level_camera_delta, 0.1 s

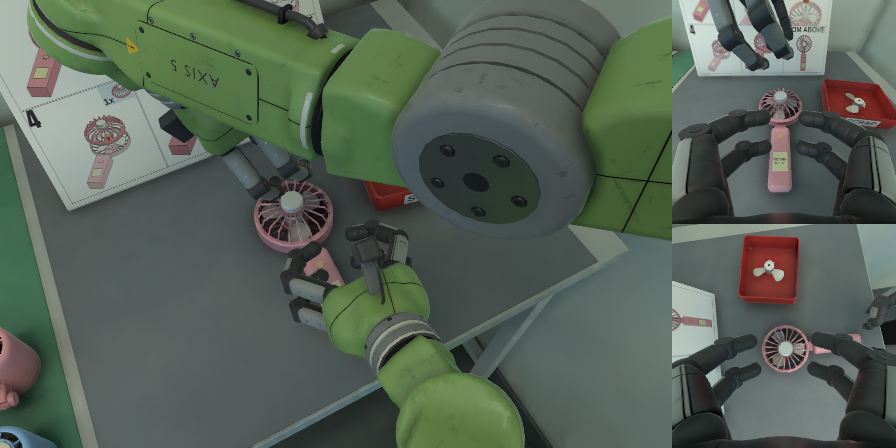R -64 463 386, 46 87 17, 35 0 -94, 54, tips 18 -34 134, 18 35 135, -18 34 133, -18 -34 134. L -8 498 281, -36 44 82, 92 0 40, 26, tips 18 21 131, 18 -21 131, -18 -21 131, -18 21 130. Base. Camera 604, -1 85 53, 100 1 0

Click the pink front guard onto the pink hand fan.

R501499500501500498499t500500500i500500498m500500500r500500499 L501500500500500500499t500500500i500500500m500501501r500500500 B500500500
